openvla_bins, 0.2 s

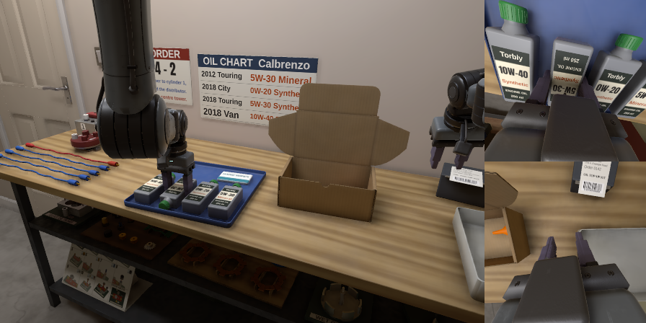R 487 0 750, 21 67 71, 95 2 -30, 40. L -187 88 922, 0 92 39, 95 13 -30, 54. Base. Camera 468, 0 -92 -39

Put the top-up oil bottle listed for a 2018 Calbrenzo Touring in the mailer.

127 125 129 125 121 122 109 128 113 121 132 129 126 140 128 128 128
